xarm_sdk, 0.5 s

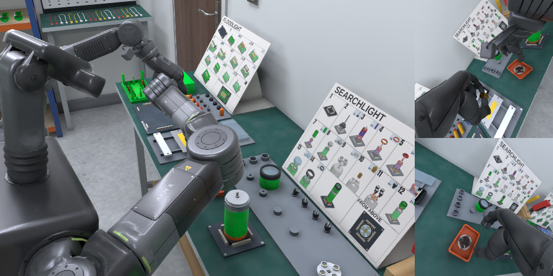R 496 158 925, 0 0 -100, 87 -49 0, 55, tips 15 12 124, 24 82 125, 6 82 125, -10 42 62, -21 39 57. L 493 350 1007, 0 0 -100, -77 64 0, 4, tips 18 -33 106, 18 -60 108, 6 -45 63, -11 -43 56, -22 -42 51. Base. Camera 33 -611 1533, 44 72 -53, 85 -52 0
right.set_servo_cartesian([495.6, 157.9, 925.3, 179.8, 0.0, 60.3])
right.set_gripper_position(484)
right.move_thumb(15.4, 12.1, 124.2)
right.move_index(24.0, 81.7, 125.2)
right.move_middle(5.9, 81.9, 125.1)
right.move_ring(-9.6, 41.7, 62.3)
right.move_little(-21.2, 38.8, 57.4)
left.set_servo_cartesian([493.3, 350.2, 1006.6, 179.9, -0.2, -129.9])
left.set_gripper_position(33)
left.move_thumb(17.7, -33.5, 105.8)
left.move_index(18.1, -59.6, 107.8)
left.move_middle(6.3, -44.7, 62.6)
left.move_ring(-10.5, -43.1, 55.8)
left.move_little(-22.0, -41.7, 50.8)
base.move(0.0, 0.0, 0.0)

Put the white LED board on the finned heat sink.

right.set_servo_cartesian([512.3, 59.4, 986.3, 178.9, -0.2, 66.1])
right.set_gripper_position(488)
right.move_thumb(15.5, 11.8, 124.2)
right.move_index(24.0, 82.0, 125.2)
right.move_middle(5.8, 82.1, 125.1)
right.move_ring(-10.3, 40.6, 65.0)
right.move_little(-21.2, 38.8, 59.4)
left.set_servo_cartesian([493.6, 349.7, 1006.8, 179.9, -0.1, -129.9])
left.set_gripper_position(0)
left.move_thumb(18.5, -39.6, 102.7)
left.move_index(19.3, -52.8, 103.7)
left.move_middle(6.2, -44.8, 63.2)
left.move_ring(-10.7, -43.3, 55.6)
left.move_little(-21.6, -41.7, 50.7)
base.move(-0.2, -0.1, 0.0)
